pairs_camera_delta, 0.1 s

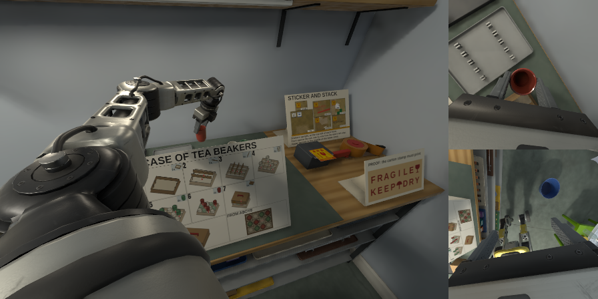R 365 122 43, 0 80 59, 61 47 -64, 110. L -110 -99 749, -35 61 71, 51 -52 69, 51. Base. Head 52 36. Camera 527, 0 -80 -59

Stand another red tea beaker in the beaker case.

R: position x=+0 y=+0 z=+0 | L: position x=+52 y=+6 z=-8 rotation rx=-0.1 ry=+0.1 rz=-0.1 grip=-5 | base forward=+0 left=+0 turn_left=+0.0
